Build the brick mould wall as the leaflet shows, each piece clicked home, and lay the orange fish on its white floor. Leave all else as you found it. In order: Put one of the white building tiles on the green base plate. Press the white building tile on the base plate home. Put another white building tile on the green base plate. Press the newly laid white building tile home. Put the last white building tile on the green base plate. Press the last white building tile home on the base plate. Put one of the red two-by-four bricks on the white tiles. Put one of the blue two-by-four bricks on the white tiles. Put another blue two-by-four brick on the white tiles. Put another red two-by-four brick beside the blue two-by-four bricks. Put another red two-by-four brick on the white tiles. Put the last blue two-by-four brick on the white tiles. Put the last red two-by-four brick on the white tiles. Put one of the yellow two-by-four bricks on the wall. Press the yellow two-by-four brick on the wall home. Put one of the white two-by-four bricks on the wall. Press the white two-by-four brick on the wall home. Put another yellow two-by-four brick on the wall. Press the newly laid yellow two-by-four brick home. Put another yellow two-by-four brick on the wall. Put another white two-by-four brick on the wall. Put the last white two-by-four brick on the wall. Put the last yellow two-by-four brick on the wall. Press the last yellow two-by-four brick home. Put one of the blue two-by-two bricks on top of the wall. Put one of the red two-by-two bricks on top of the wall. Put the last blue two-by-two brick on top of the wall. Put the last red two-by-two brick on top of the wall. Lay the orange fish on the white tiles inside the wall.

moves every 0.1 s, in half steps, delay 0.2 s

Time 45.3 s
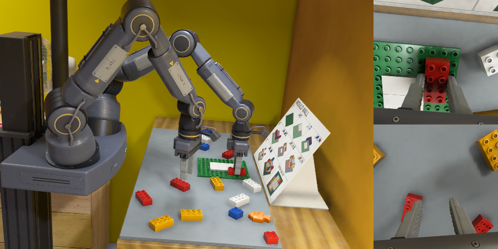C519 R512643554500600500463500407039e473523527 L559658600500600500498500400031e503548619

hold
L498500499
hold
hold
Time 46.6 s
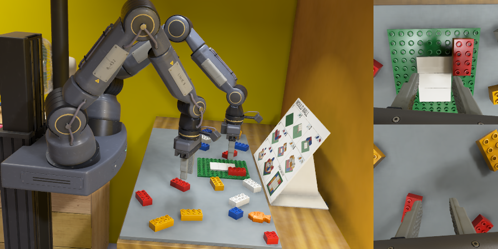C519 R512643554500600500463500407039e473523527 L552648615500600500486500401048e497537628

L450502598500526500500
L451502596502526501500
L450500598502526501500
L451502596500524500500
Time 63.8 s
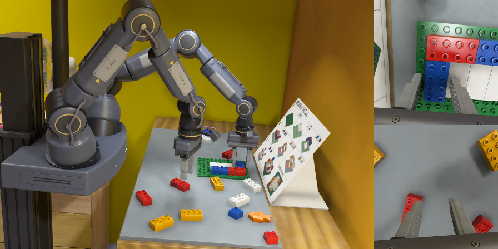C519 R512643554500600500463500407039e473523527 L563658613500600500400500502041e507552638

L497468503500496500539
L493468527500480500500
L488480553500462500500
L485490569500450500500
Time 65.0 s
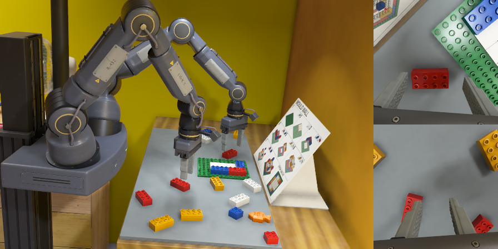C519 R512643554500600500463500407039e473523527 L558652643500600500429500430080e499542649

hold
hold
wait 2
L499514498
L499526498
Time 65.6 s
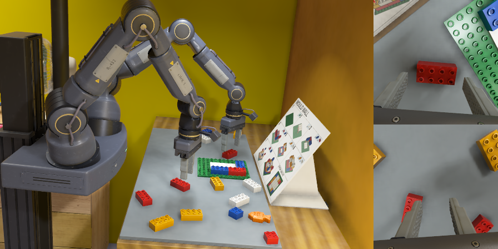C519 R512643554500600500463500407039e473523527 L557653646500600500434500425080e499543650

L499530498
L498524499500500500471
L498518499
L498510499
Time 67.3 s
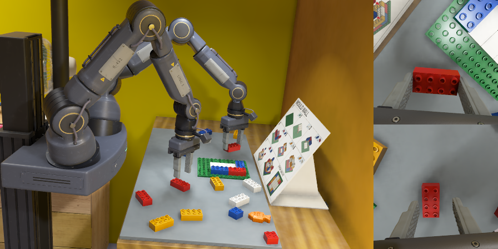C519 R508649568500600500437500423048e475525540 L558650640500600500416500445063e499542650

L505502452500560500500
L503508459501552498500
L502514469501538498500
L501510482500520500500
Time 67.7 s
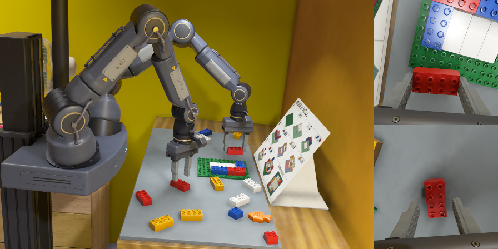C519 R508653570501600500432500426048e477527546 L560650629500600500401500489063e500543648

L500504494
R498502499
hold
L498502499
L499508498
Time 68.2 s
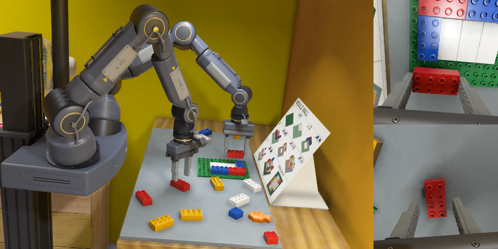C519 R508653570501600500433500426048e477527546 L560652626500600500400500502063e502545647

L497514495
L498518493
L498520493
L498518493
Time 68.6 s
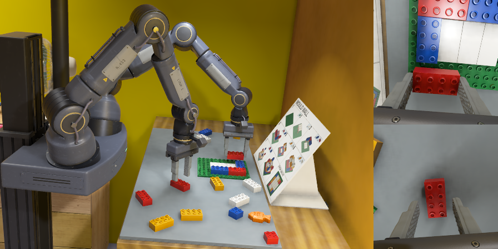C519 R508653570501600500433500426048e477527546 L560654626500600500400500502063e502546647

L497514495
L499514498
L499514498500502500500
L498514499
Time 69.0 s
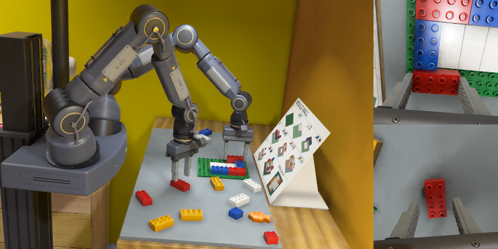C519 R508653570501600500433500426048e477527546 L560657625500600500400500502063e504548646

L498518499
L498522499
L498524499
L498520499
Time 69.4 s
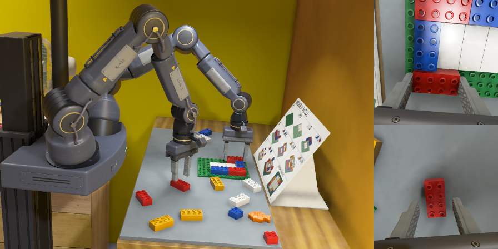C519 R508653570501600500433500426048e478527546 L560658625500600500400500503063e504549646

hold
hold
R500514500 L498510499
R500526500 L498502499500500500510
R498528499500502500500 L498500499
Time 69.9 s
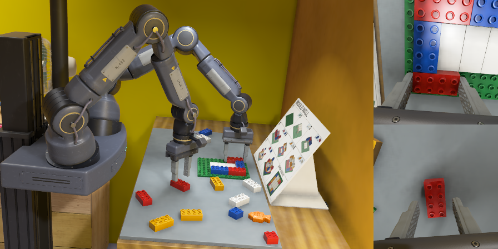C519 R508653570501600500433500426048e478528546 L560659625500600500400500503063e505550645

R496524499500502500470
R496516499
R498510499
hold
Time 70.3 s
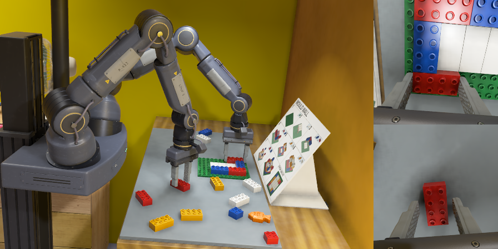C519 R508659570500600500432500427048e480531549 L560659625500600500400500503063e504549645

hold
L498500499
hold
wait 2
R499484502500498500500 L498482499
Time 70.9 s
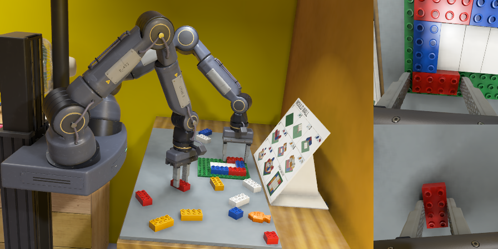C519 R508660570500600500432500427031e481532549 L560658625500600500400500503073e504549645

R502464509500496500500 L497462503500498500507
R515456529500490500500 L490458522500492500500
R530460550500482500500 L482468545500484500500
R544474568500474500500 L477482570500476500500
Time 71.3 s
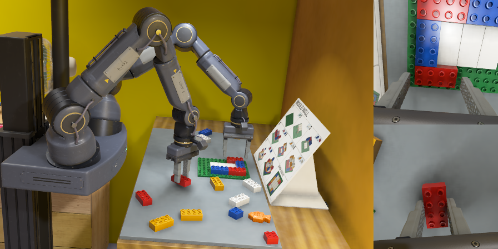C519 R509655572500600500434500425031e479529548 L560653626500600500400500501075e503547646

R549490580500470500500 L472494588500472500500
R552500585500468500500 L469500597500470500500
R554502585500468500500 L469502597500470500500
R552502583502470499500 L468502593500470500500
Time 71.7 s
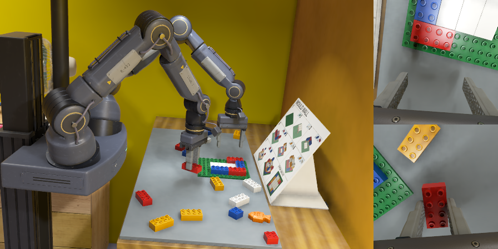C519 R519650588500600499450499413031e480532552 L554649642500600500401500483080e497541653

R552500583502470499500 L468500593500470500500
R550500582501470498500 L470500594500470500500
R552502585500468500500 L467500597500468500500
R551502580500470500500 L468500595500468500500
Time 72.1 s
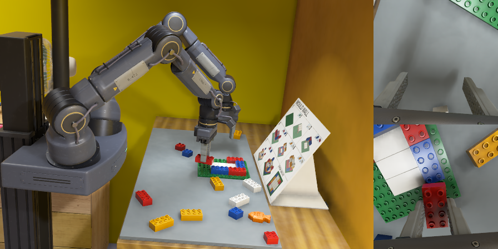C519 R531650607500600500472499404031e487543560 L548649663500600500408500460080e491538663

R548504573502472499500 L467500597502468501500
R535508555502480499500 L470500595500470500500
R522512533501488498500 L471500592500470500500
R510510515501492498500 L468502593500470500500
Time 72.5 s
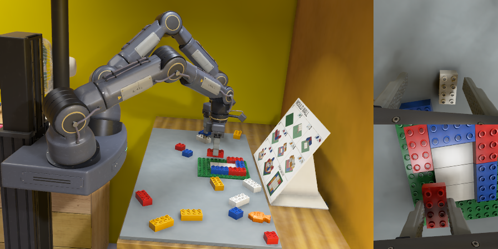C519 R541650624499600499493499400031e491559571 L541650685500600500420500440080e486538671

L474506582500474500500
L480516557502482501500
R499500498 L487524532502488501500
L495516511
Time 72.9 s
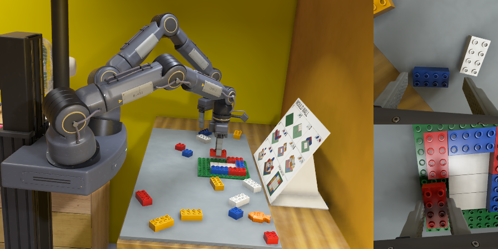C519 R543652627500600499498499400031e492566575 L536650704500600499435500424080e482540678

L498506501
hold
hold
hold
hold
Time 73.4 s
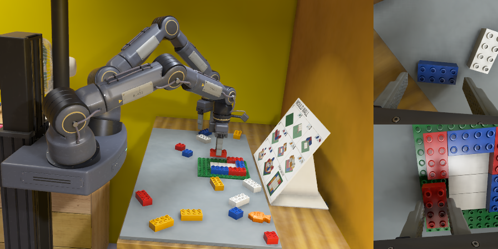C519 R543652627500600500498500400031e492566575 L535653707500600500438500422080e483543680

hold
L497500497
hold
L499498498
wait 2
R499506496
R500514492
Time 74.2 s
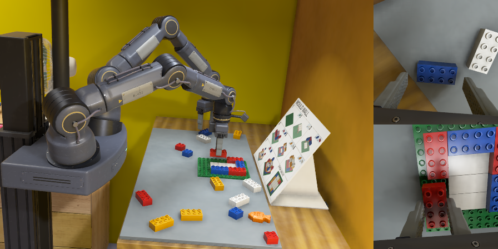C519 R543652627500600500498500400031e492566575 L535653707500600500437500422080e483542680

R501520490
R500518492
R500516494
R500514494
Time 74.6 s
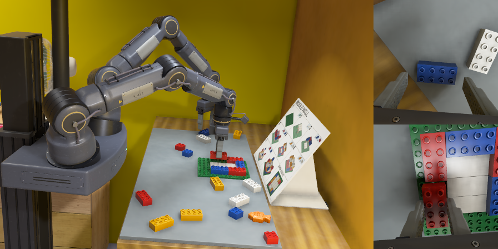C519 R544654626500600500498500400031e492567574 L535653707500600500437500422080e483542680

R499512496
R499512498
R499514498
R499518498
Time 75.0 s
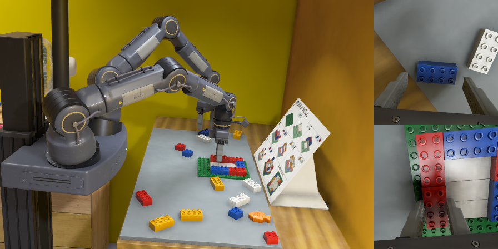C519 R544657625500600500498500400031e493568574 L535653707500600500437500422080e483542680

R499522498
R499524498
R497524497
hold
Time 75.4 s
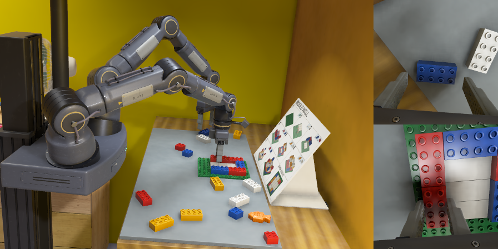C519 R544658625500600500498500400031e493569575 L535653706500600500437500422080e483543680

hold
R497510497500500500500 L499514498e507504496
R497502497500500500510 L499526496
R497500497 L499528496
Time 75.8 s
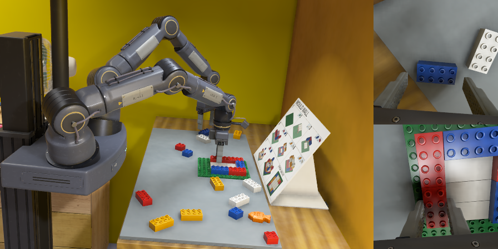C519 R544658625500600500498500400031e493569575 L535653707500600500437500422080e483543680

L497524497500500500470
L497518497
L499508498
hold
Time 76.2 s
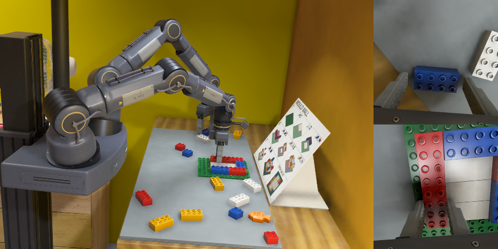C519 R544658625500600500498500400031e493568574 L535659706499600500437500422080e485546680

hold
hold
hold
hold
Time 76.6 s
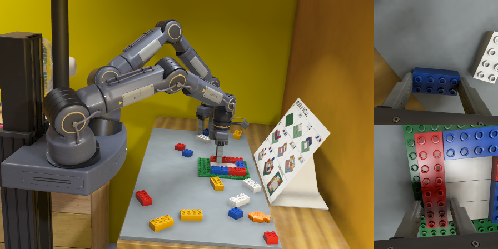C519 R544658625500600500498500400041e493568574 L535660706500600500437500422063e486546680

hold
R499480498 L498480499
R495458495500502500507 L499456498
R479450478500508500500e493444471 L498440493
R461460454500516500500 L495438480500496500500
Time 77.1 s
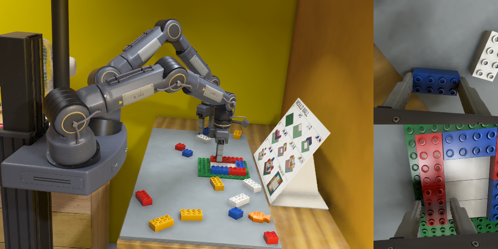C519 R544655625500600500498500400041e493567574 L535657706500600500437500422063e485545680

R445476435500524500500 L495456449500488500500
R436490422500530500500 L493480417500482500500
R431498419500532500500 L494496399500480500500
R429502418500532500500 L493500395500478500500
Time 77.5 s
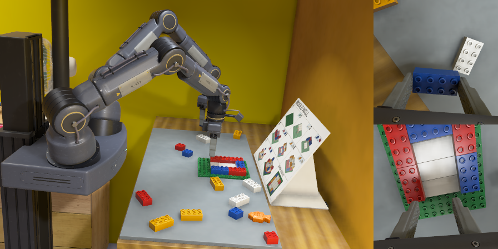C519 R535648614500600500483500401048e490552566 L534646698500600500442500418063e481537676

R426502415500532500500 L493502390500476500500
R429502417499530502500 L492500392500476500500
R429502418499530502500 L492500392500476500500
R429502418500532500500 L492500392500476500500
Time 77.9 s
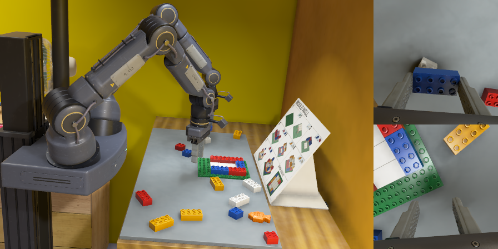C519 R520648596501600500460500408048e483536556 L533646675500600500457500410063e482530665

R429502417500532500500 L492502392498476499500
R429502417499532502500 L492502392498476499500
R428502416499532502500 L493500390500476500500
R429502417500532500500 L493500390500476500500
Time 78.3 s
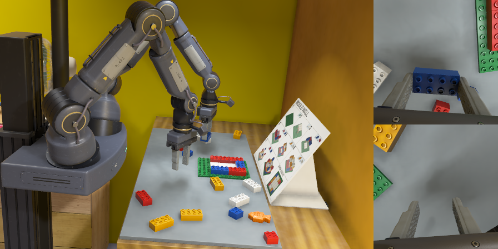C519 R505648578501600500439501421048e475526549 L532646651500600500475500403063e483527653

R431502419500530500500 L493506397500478500500
R429502418499530502500 L493512403500478500500
R431506419498530501500 L494524432498484499500
R438512429498528499500 L496532468
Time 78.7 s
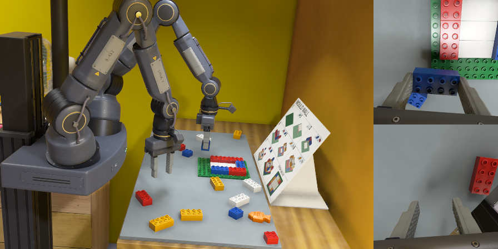C519 R490648560500600501422501438048e466519542 L531647628500600500492500400063e485525639

R458524455500518500500 L499524489498498499500
R478534475500510500500
R492524490
L498500501
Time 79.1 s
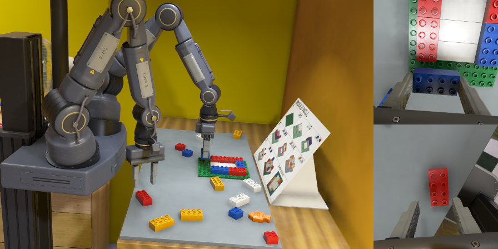C519 R479651547500600501412501452048e463516538 L530651621500600499497499400063e489528632

hold
hold
L498502499502500501500
hold
